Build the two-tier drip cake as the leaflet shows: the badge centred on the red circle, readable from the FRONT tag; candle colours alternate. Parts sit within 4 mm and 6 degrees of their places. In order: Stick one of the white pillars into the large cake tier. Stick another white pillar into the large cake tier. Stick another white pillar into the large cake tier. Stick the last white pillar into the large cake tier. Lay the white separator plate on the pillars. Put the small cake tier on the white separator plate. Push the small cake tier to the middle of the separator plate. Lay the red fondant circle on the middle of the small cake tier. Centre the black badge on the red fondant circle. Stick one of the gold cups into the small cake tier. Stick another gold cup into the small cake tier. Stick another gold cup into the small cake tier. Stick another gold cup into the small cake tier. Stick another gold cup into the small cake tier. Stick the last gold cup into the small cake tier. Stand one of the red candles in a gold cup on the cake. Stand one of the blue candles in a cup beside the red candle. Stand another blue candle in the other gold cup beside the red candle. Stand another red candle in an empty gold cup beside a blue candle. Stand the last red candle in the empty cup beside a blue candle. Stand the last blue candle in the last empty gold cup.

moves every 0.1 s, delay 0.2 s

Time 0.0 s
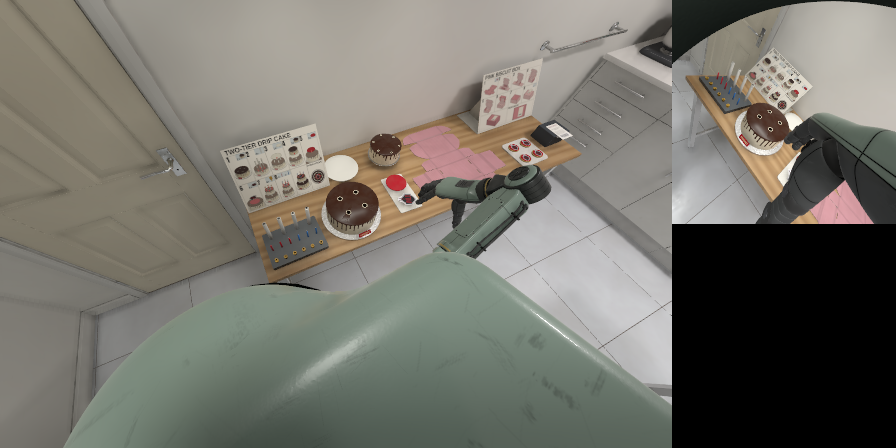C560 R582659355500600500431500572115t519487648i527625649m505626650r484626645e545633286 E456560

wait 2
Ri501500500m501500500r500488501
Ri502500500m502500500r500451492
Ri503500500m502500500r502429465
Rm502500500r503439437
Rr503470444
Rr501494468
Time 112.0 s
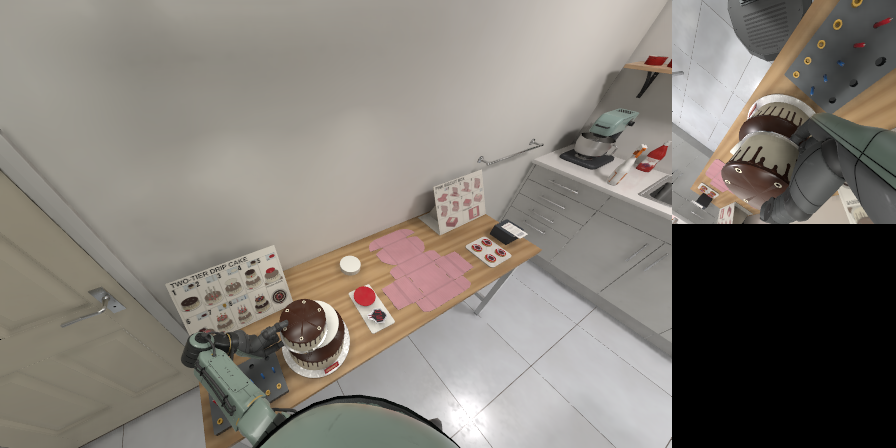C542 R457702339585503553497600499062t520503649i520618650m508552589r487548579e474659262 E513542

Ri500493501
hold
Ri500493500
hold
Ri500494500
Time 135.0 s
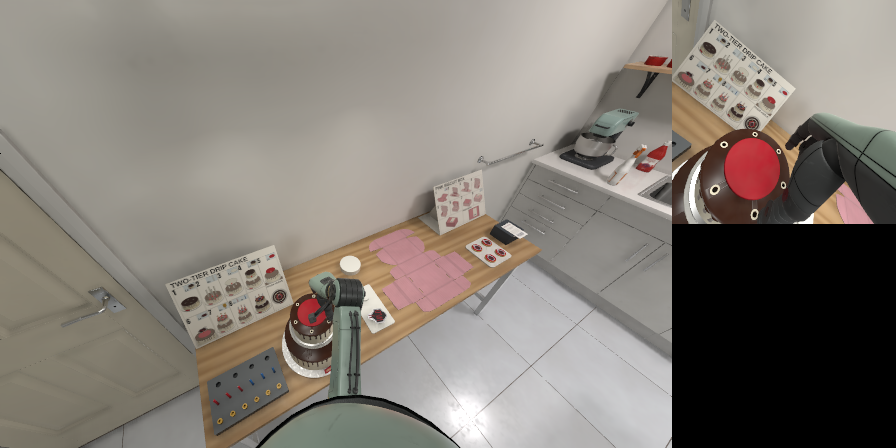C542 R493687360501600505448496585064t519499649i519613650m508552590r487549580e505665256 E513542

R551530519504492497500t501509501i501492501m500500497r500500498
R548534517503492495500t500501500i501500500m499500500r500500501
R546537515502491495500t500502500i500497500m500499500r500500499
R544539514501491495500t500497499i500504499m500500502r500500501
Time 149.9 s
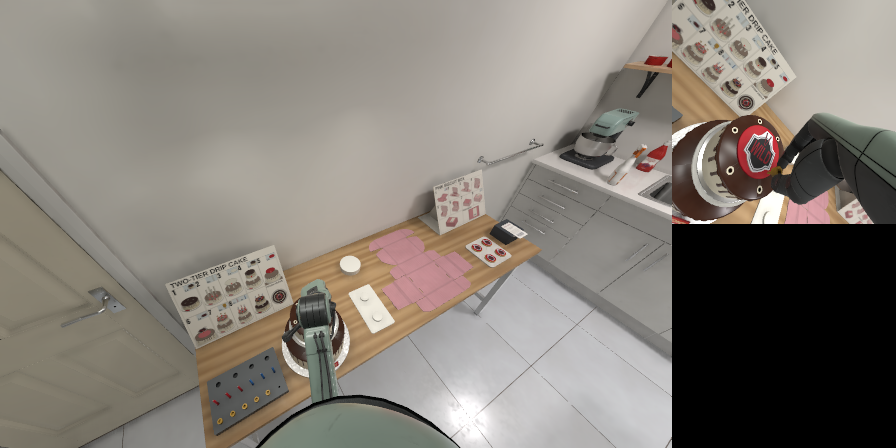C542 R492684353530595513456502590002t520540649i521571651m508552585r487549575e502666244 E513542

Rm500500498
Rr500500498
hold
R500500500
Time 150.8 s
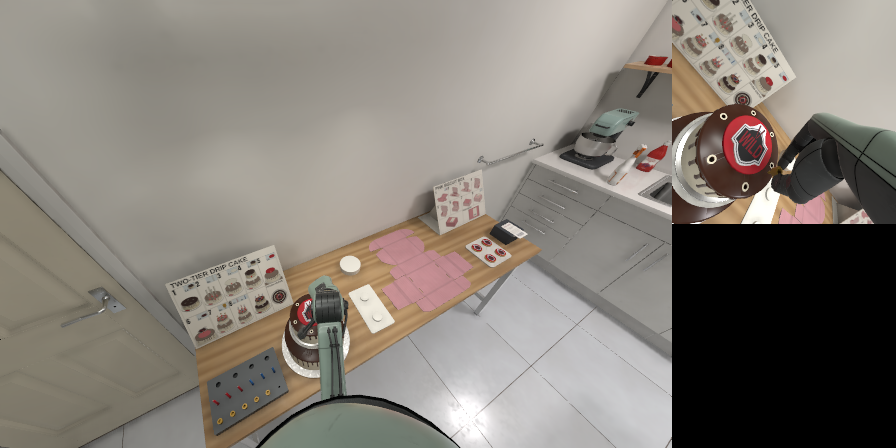C542 R494685357531594516452500588002t519540649i521570650m508553583r487549573e502666246 E513542

R496503513500500495500
R496502511500500496500
R498502507
R500505503500500499500
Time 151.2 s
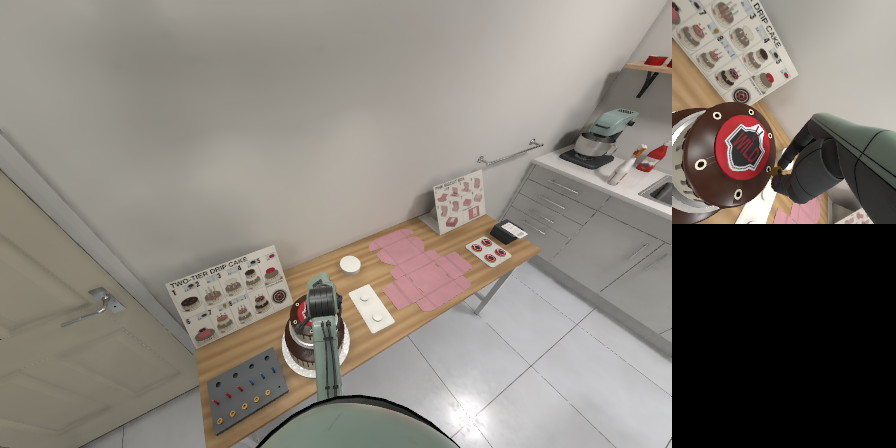C542 R493686361537592516453504588002t519540649i521570650m508553583r487549573e501665250 E513542

R500506500
R500506499
R500507500
R500507500
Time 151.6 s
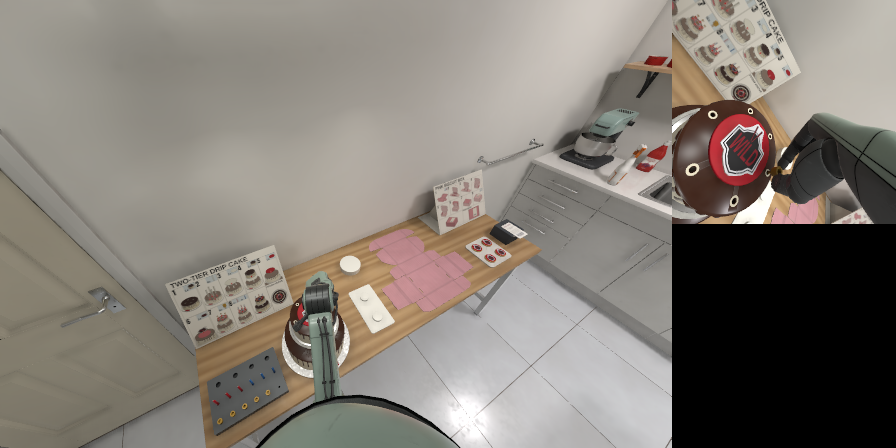C542 R493689363538591516453505588002t519540649i521570650m508553583r487549573e501665250 E513542

R500506500
hold
hold
Ri501496499m500500499
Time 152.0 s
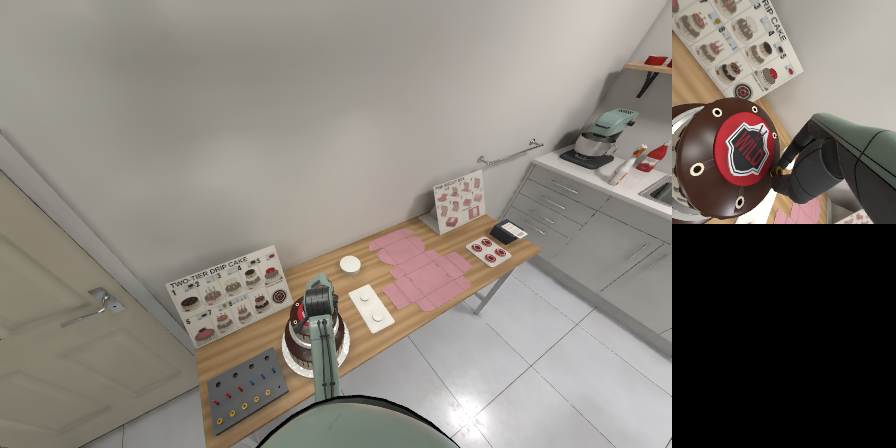C542 R493691363538591516453504588002t519540649i521570650m508553583r487549573e501665249 E513542

Rt500502500i500498500
Rt500499500i500501500m500500501
Rm500500501
Rt500499500
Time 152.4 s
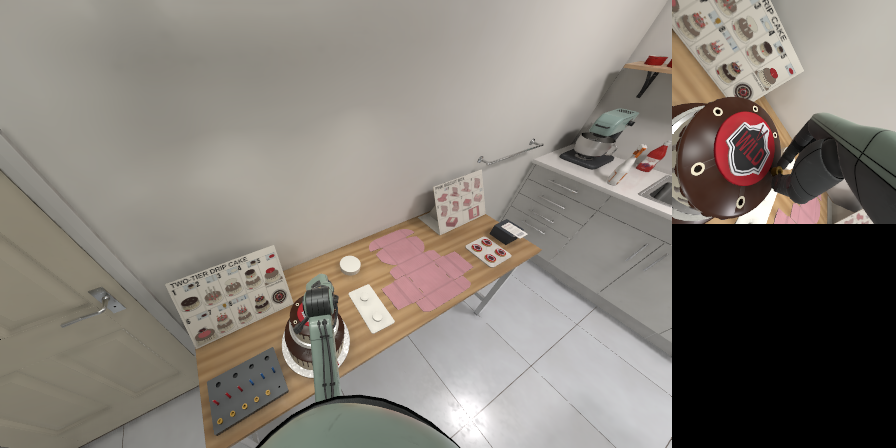C542 R493691363538591516453504588003t519540649i521571650m508553582r487549573e501665249 E513542

Rt500499500i500501500
Rt500498500i499502500
Rt500495500i499506500m500500501r500500501
Rt501494500i499507500m500500503r500499504
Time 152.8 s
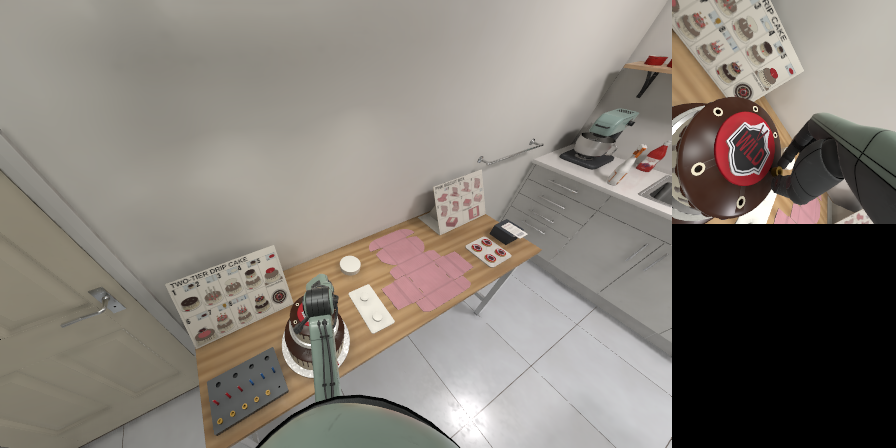C542 R493691363538591516453504588005t519538649i521572650m508553583r487549573e501665249 E513542

Ri499506500m500499504r500499505
Rm500499504
Rm500500503r500500503
hold
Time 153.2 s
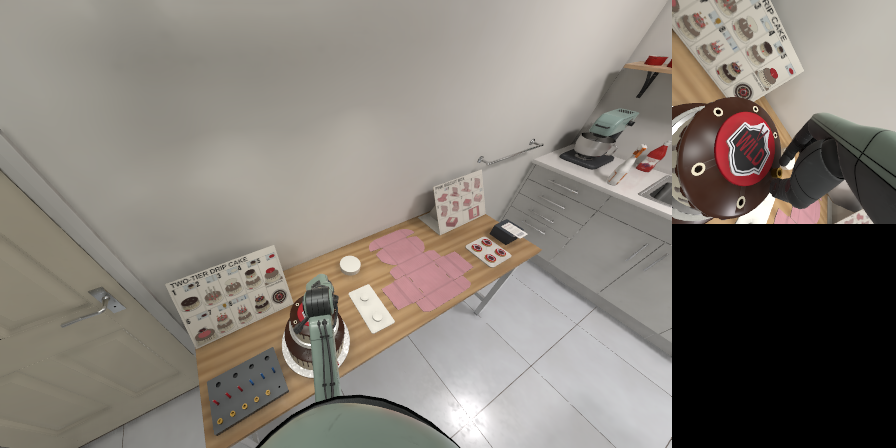C542 R493691363538591516453504588014t520533649i520579650m508552587r487548577e501665249 E513542

R500499500
R500497500
R500493500
R500488500
R493481493499502501500
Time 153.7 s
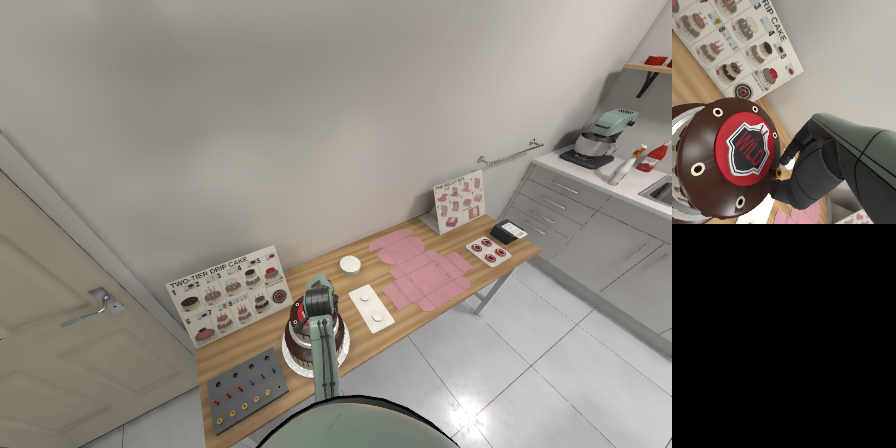C542 R493690363538591516453504588015t520532649i520580650m508552589r487548579e501665250 E513542

R482475484499506502500
R471480473499509503500
R462492463498512504500
R458504460498514504500
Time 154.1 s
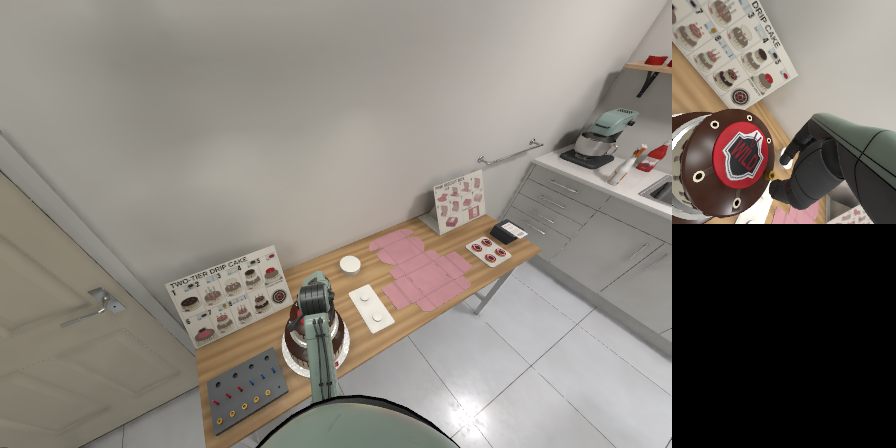C542 R487682358537592513458504591015t520532649i520580650m508552589r487548580e500665249 E513542

R459512460499515504500
R462520462499514503500
R464527463499514502500
R466534464499515502500
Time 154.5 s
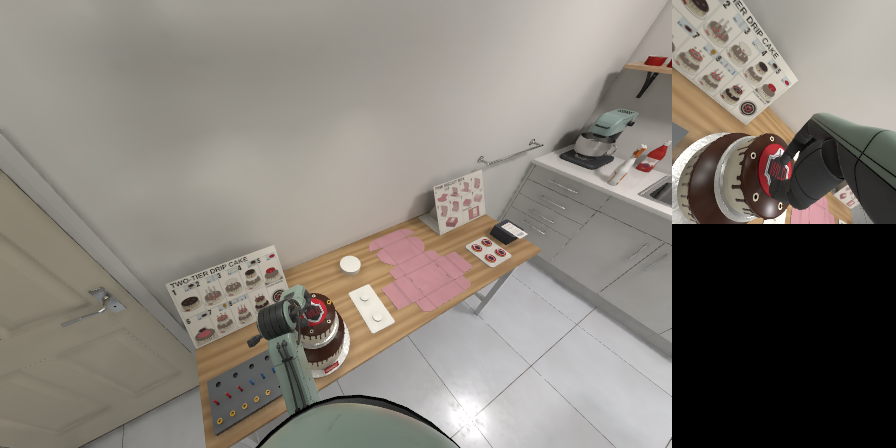C542 R470684340533594505478503597015t520532649i520580650m508552589r487548580e501666242 E513542

R468540466499515501500
R470545467499515500500
R472547469499515500500
R474549471500514500500
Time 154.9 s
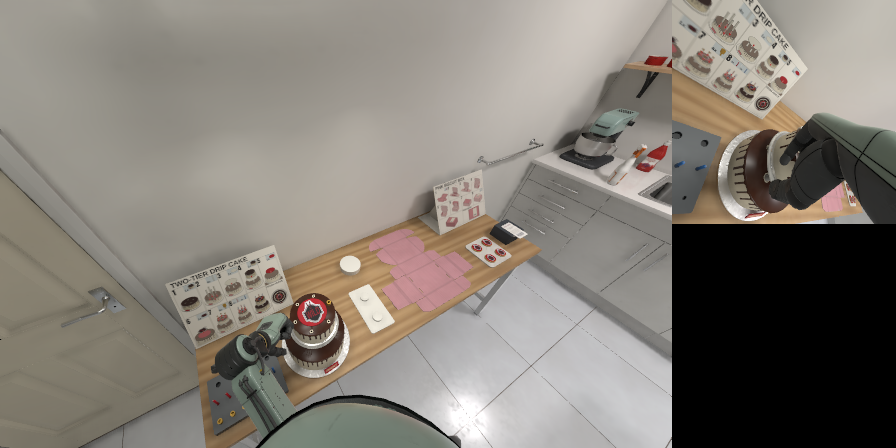C542 R455700324533595497500503600015t520532649i520580650m508552589r487548580e502666240 E513542

R476551472501514499500
R480551475501512499500
R484547482501509500500
R490540489501506500500
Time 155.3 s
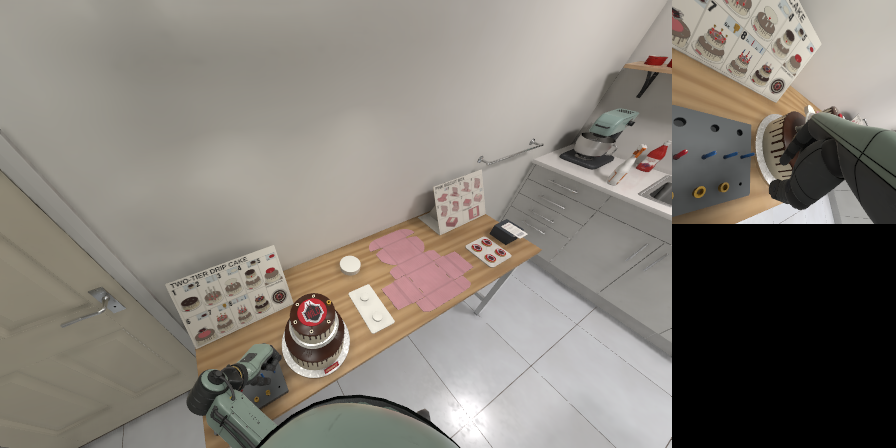C542 R444723311534594491522501598015t520532649i520580650m508552589r487548580e496666243 E513542

R496527495
R500515499
R501506500
hold
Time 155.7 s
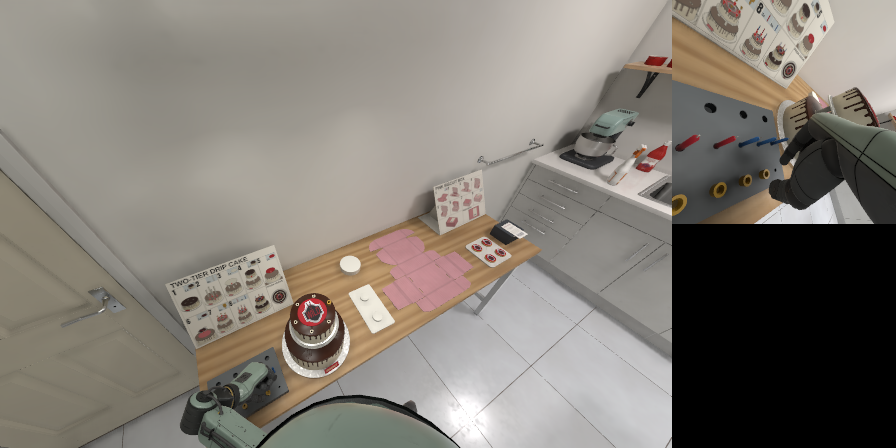C542 R440738307534594490529499596015t520532649i520580650m508552589r487548580e492665245 E513542

R500500500
hold
R500502500t500504500i501497500
R500507500t500507500i501495500
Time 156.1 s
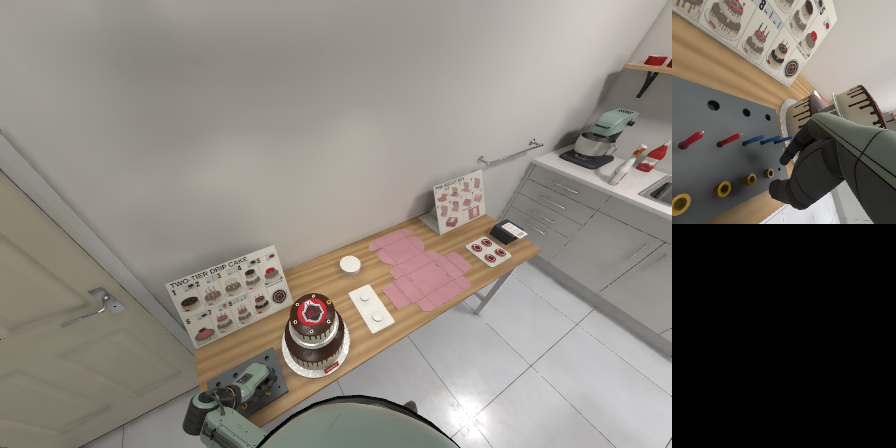C542 R440739307533594490528500596015t520532649i520580650m508552589r487548580e492665245 E513542

R500511500i501495500
R500512500t500506500i500495500
R500510500t500505500i500495500
Rt500503499i500497499
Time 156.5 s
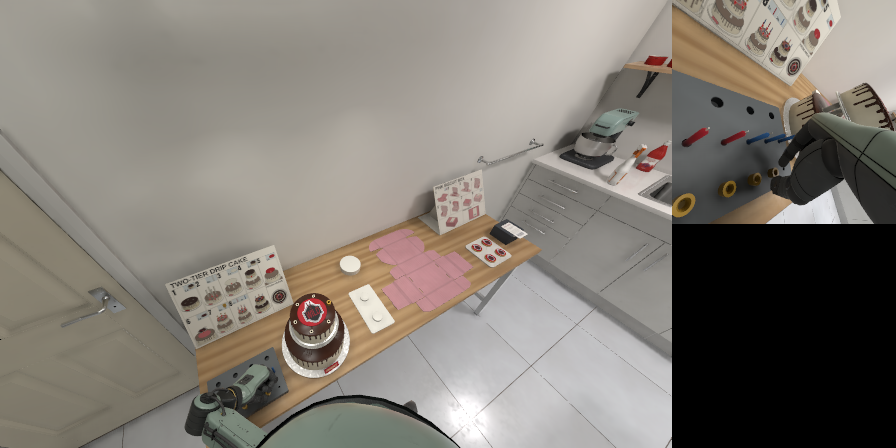C542 R440743307533594490528500596005t520539649i521574650m508552589r487548580e491665246 E513542

Rt500504499i501496499m500500498r500500498
Rt500505499i501495499m500500496r500500496
Rt500505499
Rm500500496r500500497
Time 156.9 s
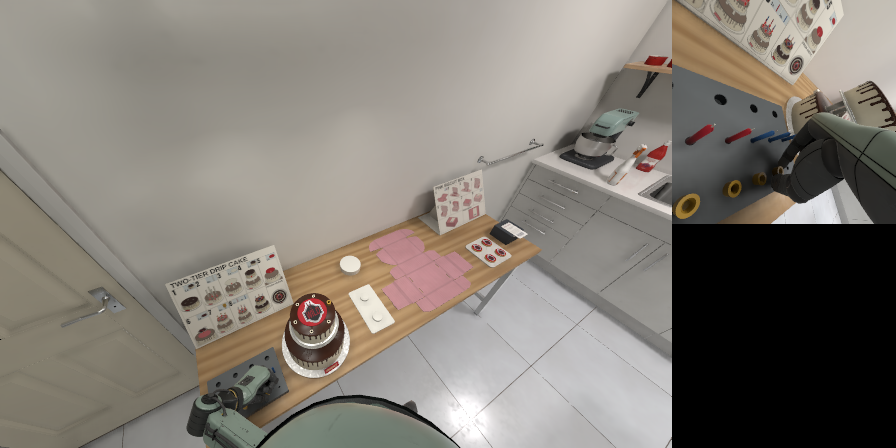C542 R440744307533594490528500596002t520541649i521572650m508553587r487548578e491665246 E513542

Rm500500497r500501497
hold
R500499500
R500496500
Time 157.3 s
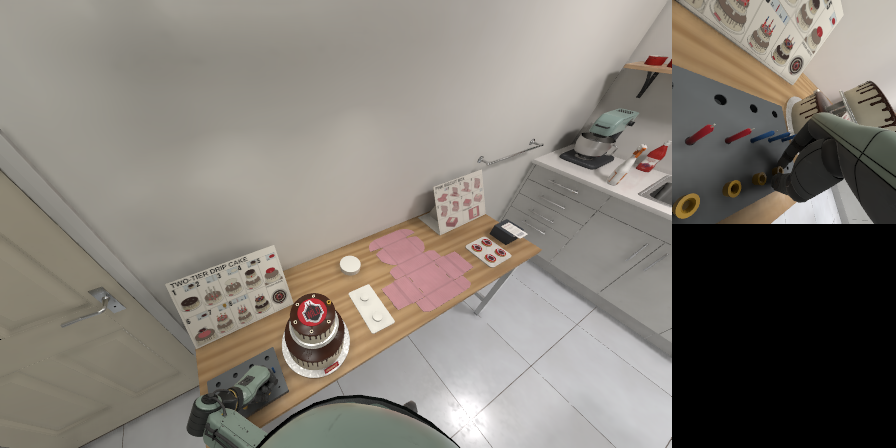C542 R440744307533594490528500596002t520541649i521572651m508553583r487549574e491665246 E513542

R500491500
R500484500
R501474502499499501500
R503461506497496501500
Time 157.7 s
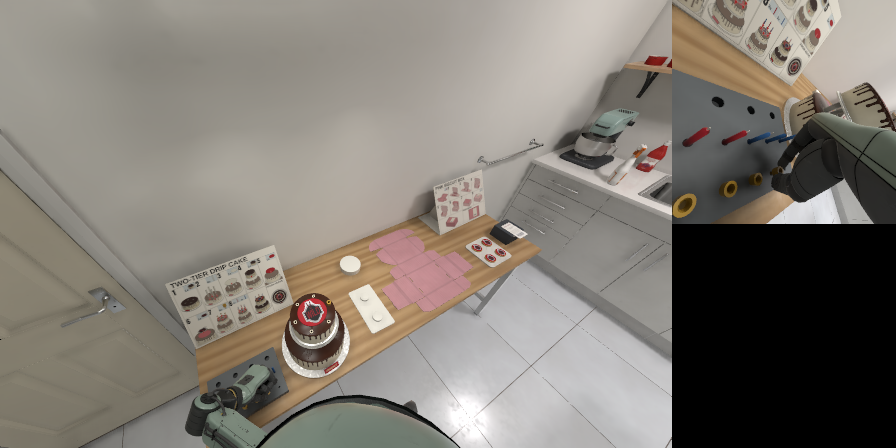C542 R440740307533594490528500596002t520541649i521572651m508553583r487549573e492665245 E513542

R507452511495492502500
R511450517492486503500
R514452522490482503500
R515457525491480503500
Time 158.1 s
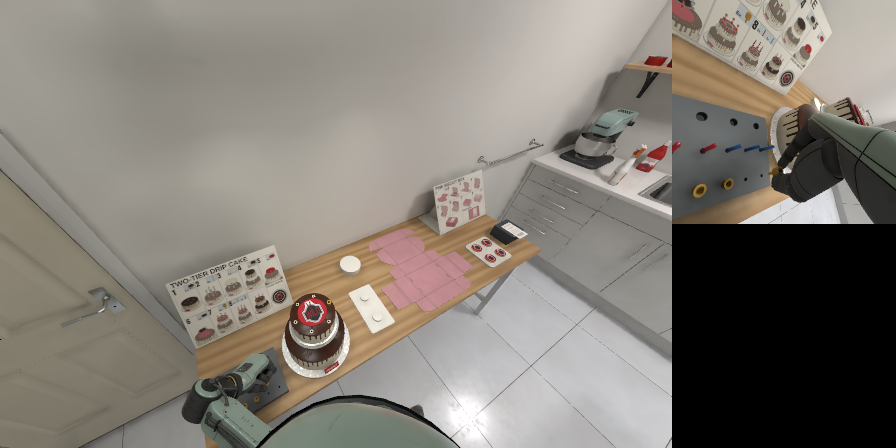C542 R443721311531594487516508598002t520541649i521572651m508553583r487549573e498666243 E513542

R516460526492479504500
R517463527493478504500
R518465528494477504500
R520466528495476504500
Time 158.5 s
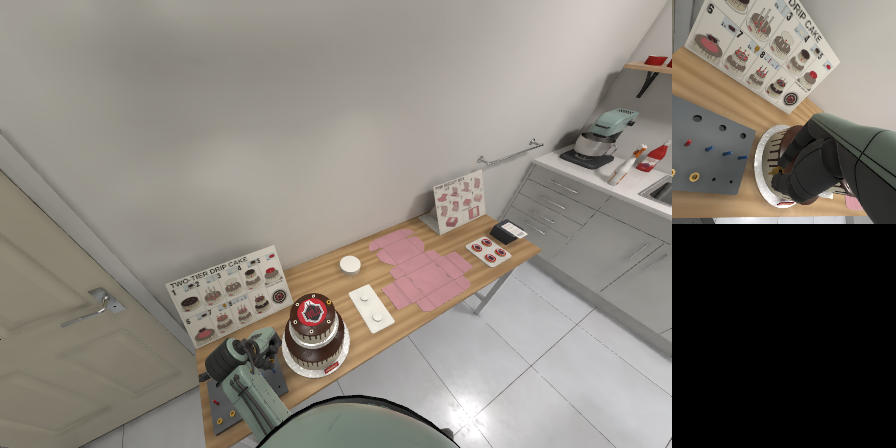C542 R450702322529594484483521596002t520541649i521572651m508553583r487549573e499666244 E513542

R522468530497475504500
R524470532500474504500
R527475534502473504500
R529480536504472504500
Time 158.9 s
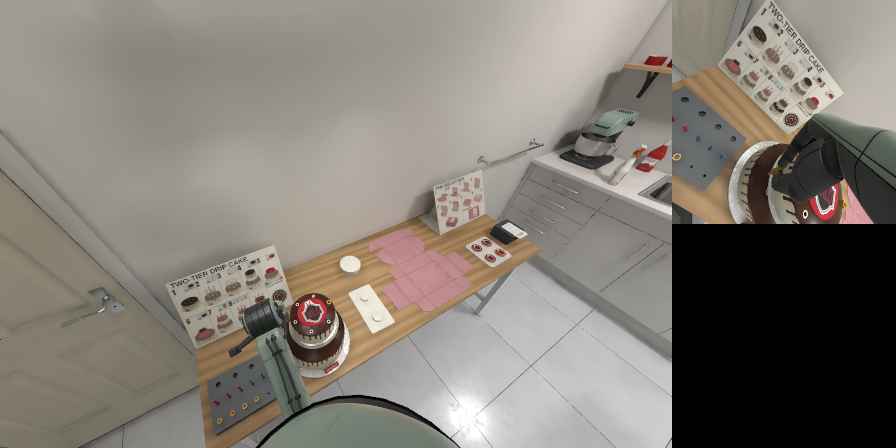C542 R459688336528596491447523581002t520541649i521572651m508553583r487549573e497665251 E513542

R531486537507472504500
R533494538510473504500
R533500537511474503500
R531505533512476503500
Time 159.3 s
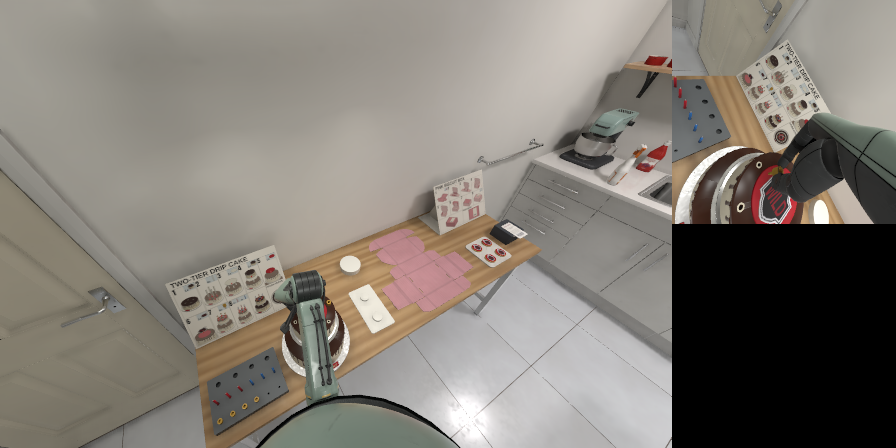C542 R473682353521597511416512553002t520541649i521572651m508553583r487549573e500664261 E513542

R527509528511480503500
R519509520508486503500
R510506511505492502500
R504502505503496500500
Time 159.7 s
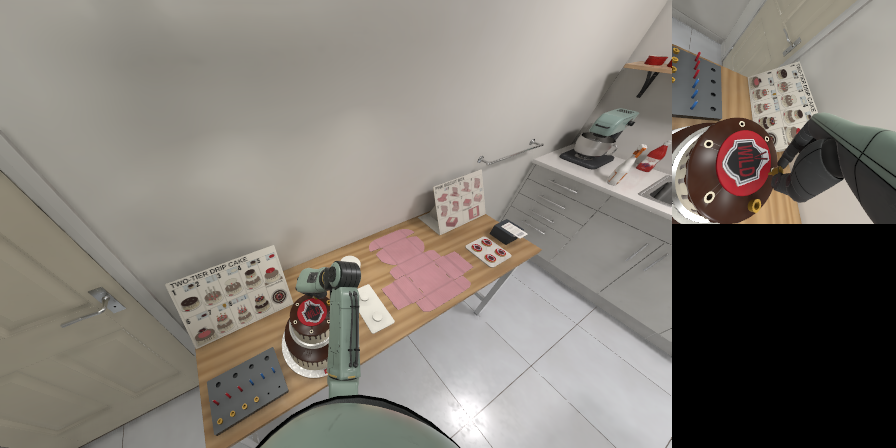C542 R484685367509595531404501527002t520541649i521572651m508553583r487549573e504662267 E513542

hold
hold
R500500499
hold
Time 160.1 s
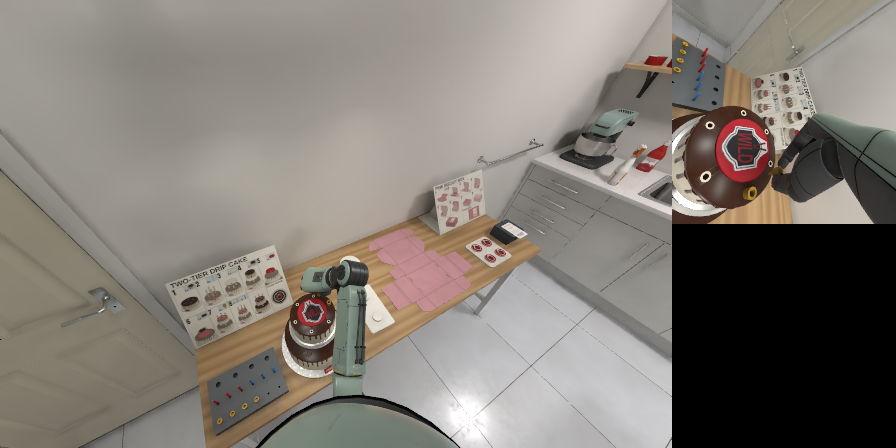C542 R485685368508594533403500523002t520541649i521572651m508553583r487549573e505662267 E513542

Rt501504499m500500499
R496501502
R491502504
R487503505
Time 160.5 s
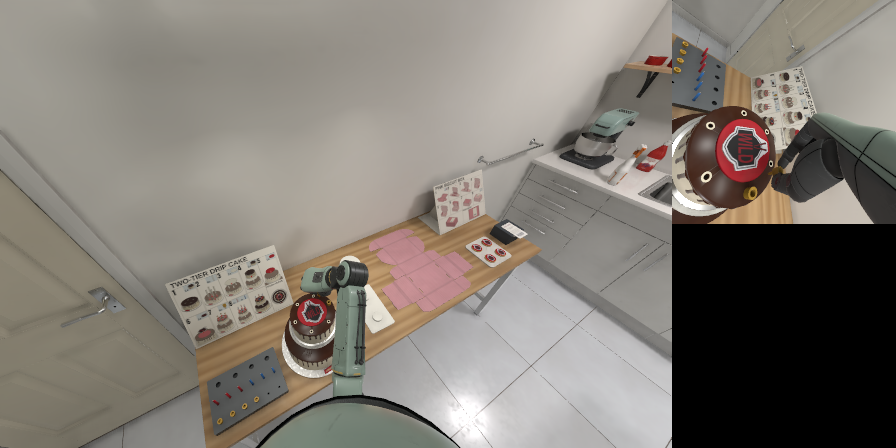C542 R484686368508594533403500523002t520541649i521572651m508553582r487549573e505662267 E513542

R486504506
R490505504
R496505501
R500506500
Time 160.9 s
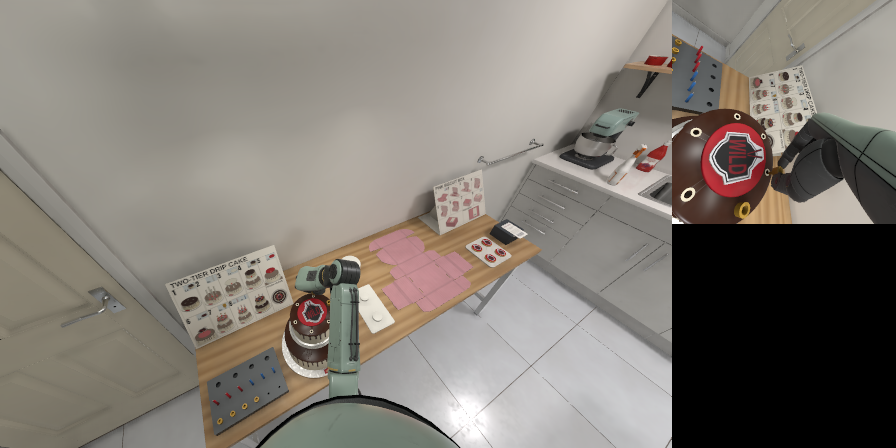C542 R479687370508594533403501523002t520541649i521572651m508553582r487549573e504662269 E513542

R501507500
R501507500
R500507500
R500505500
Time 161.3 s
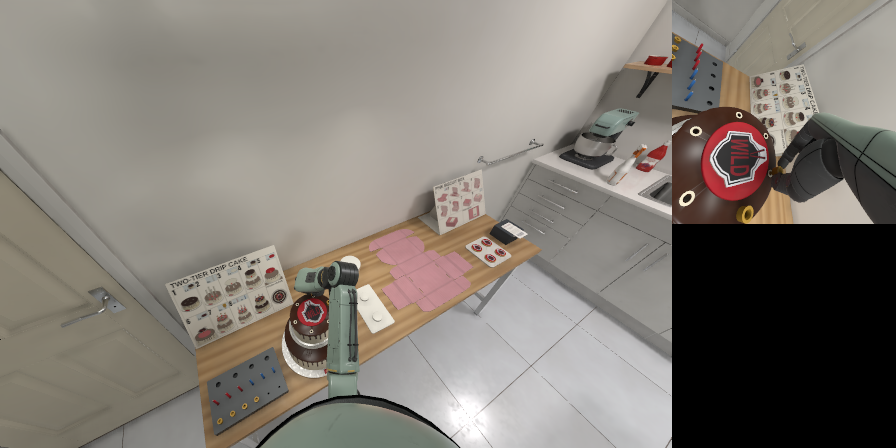C542 R479690371508594533403500523002t520541649i521572651m508553582r487549573e503662268 E513542

hold
hold
hold
Rt500502499i500498499
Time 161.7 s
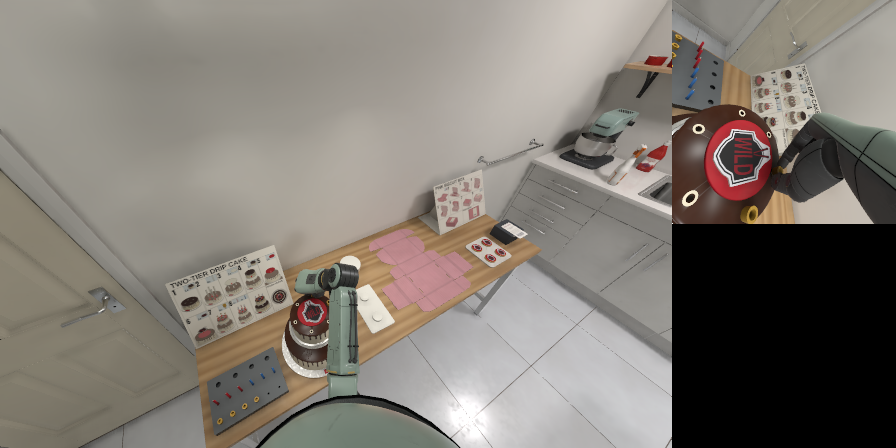C542 R479691371508594533403500523002t520541649i521572651m508553582r487549573e503662267 E513542

Rt500499500i500501500
hold
Rt500499500i500501500
Rt500499500i500501500
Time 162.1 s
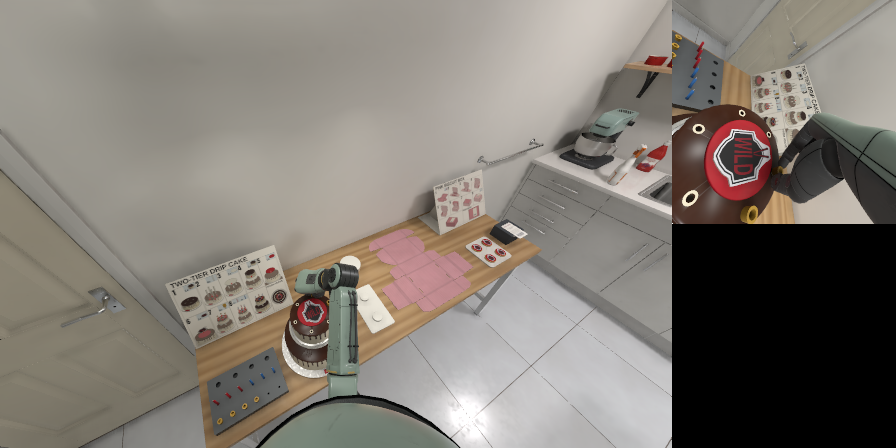C542 R479691371508594533403500523003t520540649i521573651m508553582r487549573e503662267 E513542

Rt500498500i500502500
Rt500495500i499505500m500500501r500500501
Rt500493500i499506500m500500503r500499503
Rm500499504r500499505
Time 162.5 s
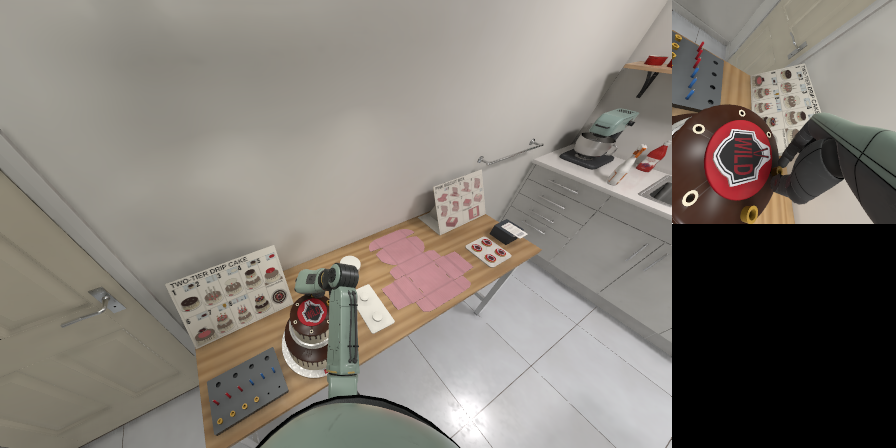C542 R479691371508594533403500523007t520538649i521575651m508553582r487549573e503662267 E513542

Rm500499504
Rm499499504r500500503
Rm499500503r500500502
R500499499
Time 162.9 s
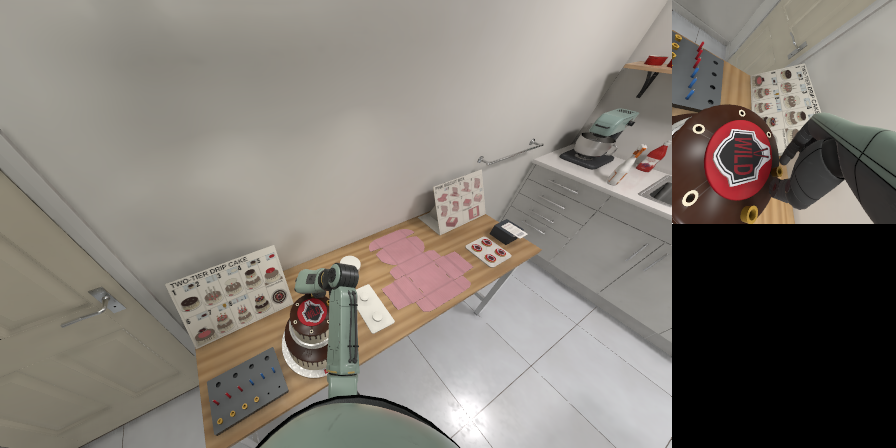C542 R479691371508594533403500523014t520533649i521580651m508551588r487548579e503662267 E513542

R500497499m500501501
R500493500m500501501
R500488500
R494484495497505500500
R485480487494513498500
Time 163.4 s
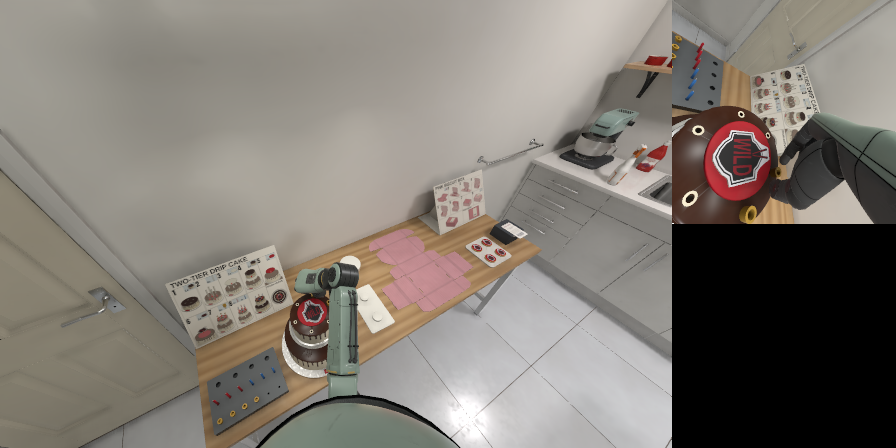C542 R479689370508594533403500523014t520532649i521580651m508552589r487548580e503662268 E513542

R476485478492519497500
R470496471490523496500
R467504469489526496500
R467511467491527497500
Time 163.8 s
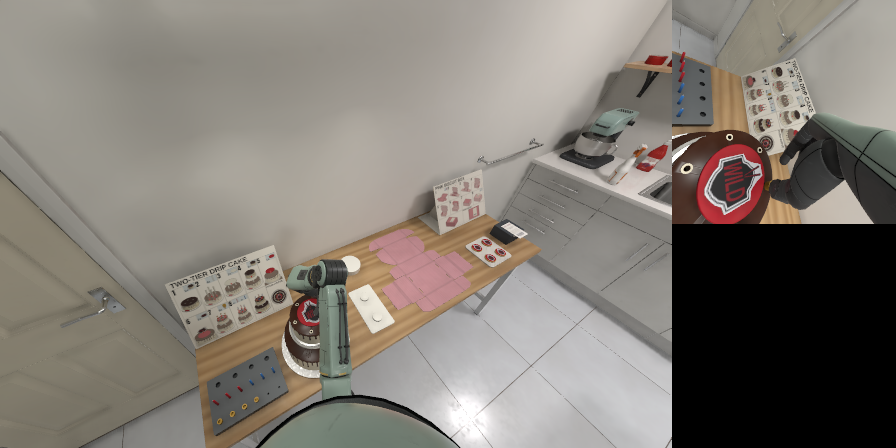C542 R472683363517596521410506544015t520532649i521580651m508552589r487548580e499663264 E513542

R468515467493527497500
R470520465494527497500
R472523464495527497500
R474527464497526497500
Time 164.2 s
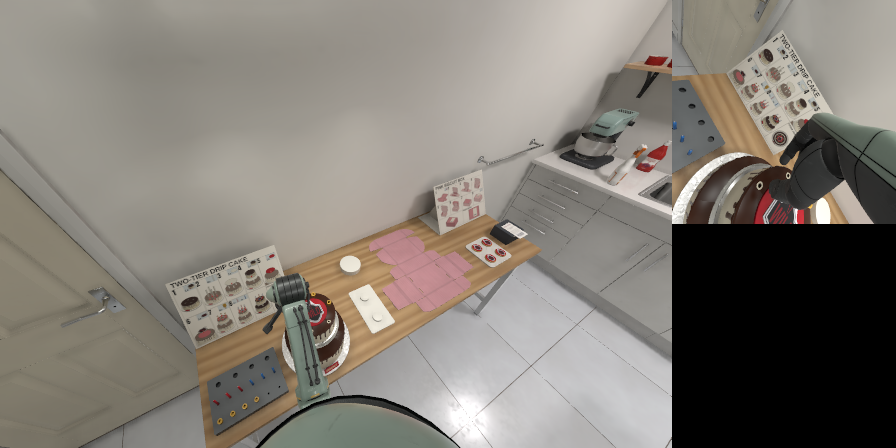C542 R458688347527596499436519575015t520532649i521580651m508552589r487548580e495664256 E513542

R475529465500524496500
R477531465502523496500
R478532465504523496500
R480534465505522496500
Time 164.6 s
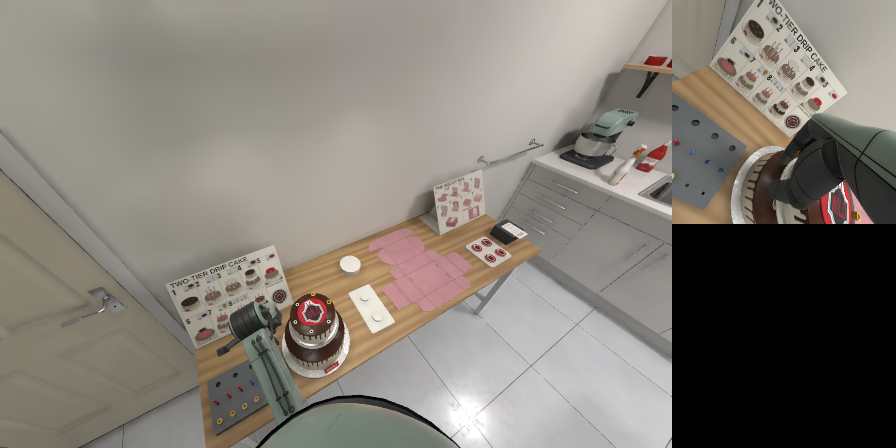C542 R446700331530594486470523593015t520532649i521580651m508552589r487548580e495665249 E513542

R481535465506521496500
R482536465508520497500
R483538466509519497500
R484539469509517496500
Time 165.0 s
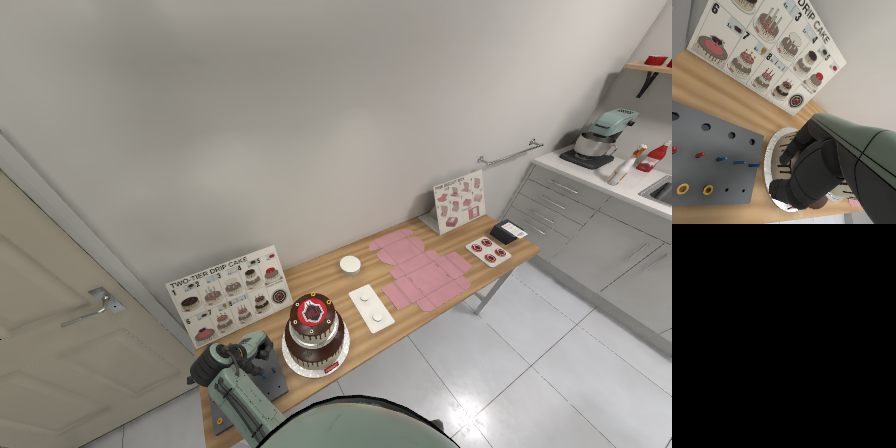C542 R438716315531594484504515599015t520532649i521580651m508552589r487548580e493665246 E513542

R488538476508513497500
R493535484505508499500
R497526493502504500500
R499516498
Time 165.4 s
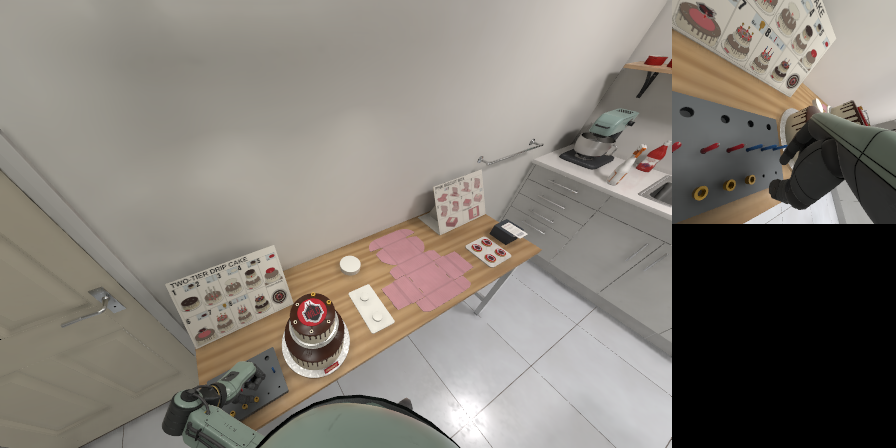C542 R432733303534594490526500596015t520532649i521580651m508552589r487548580e487665246 E513542

R500507500
R500502500499500501500
R500500500
hold
